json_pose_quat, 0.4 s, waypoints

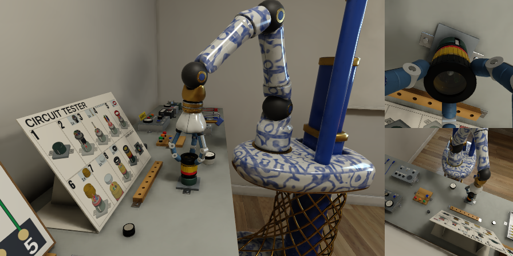R 426 187 98, 3 -4 -100, 37 93 -2, 50, tips 0 -31 146, 29 18 146, -28 17 146. Base. Camera 496 828 390, -11 -95 -29, -99 11 3
{"arm": {"position": [0.426, 0.187, 0.098], "rotation": [0.018, 0.187, 0.982, -0.015], "gripper": 0.050, "thumb": [0.000, -0.031, 0.146], "index": [0.029, 0.018, 0.146], "middle": [-0.028, 0.017, 0.146]}, "base": [0.000, 0.000, 0.000]}

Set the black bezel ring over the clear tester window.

{"arm": {"position": [0.425, 0.188, 0.096], "rotation": [0.006, 0.608, 0.794, -0.020], "gripper": 0.035, "thumb": [0.000, -0.011, 0.138], "index": [0.002, 0.004, 0.134], "middle": [-0.001, 0.003, 0.133]}}
